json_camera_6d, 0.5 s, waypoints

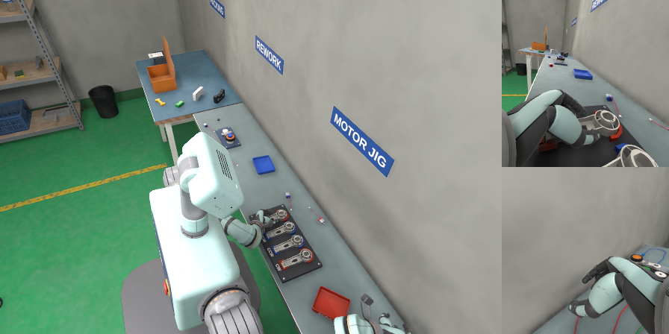R 411 438 866, 47 0 88, 80 42 -43, 23, tips 13 15 104, 13 64 105, 6 36 62. L 98 212 1292, 77 15 62, 39 65 -65, 14, tips 13 -21 104, 13 -57 105, 6 -38 54. Base. Camera 1080, 0 -71 -70
{"right": {"position": [0.411, 0.438, 0.866], "rotation": [0.367, -0.909, -0.196, 0.803, 0.416, -0.427], "gripper": 0.023, "thumb": [0.013, 0.015, 0.104], "index": [0.013, 0.064, 0.105], "middle": [0.006, 0.036, 0.062]}, "left": {"position": [0.098, 0.212, 1.292], "rotation": [0.501, -0.745, -0.440, 0.394, 0.650, -0.650], "gripper": 0.014, "thumb": [0.013, -0.021, 0.104], "index": [0.013, -0.057, 0.105], "middle": [0.006, -0.038, 0.054]}, "base": [0.000, 0.000, 0.000]}

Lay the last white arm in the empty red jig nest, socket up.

{"right": {"position": [0.411, 0.438, 0.866], "rotation": [0.367, -0.910, -0.196, 0.803, 0.416, -0.428], "gripper": 0.023, "thumb": [0.013, 0.015, 0.104], "index": [0.013, 0.063, 0.105], "middle": [0.006, 0.036, 0.062]}, "left": {"position": [0.098, 0.213, 1.294], "rotation": [0.498, -0.745, -0.443, 0.395, 0.650, -0.649], "gripper": 0.019, "thumb": [0.013, -0.017, 0.105], "index": [0.013, -0.061, 0.105], "middle": [0.006, -0.038, 0.053]}, "base": [0.000, 0.000, 0.000]}
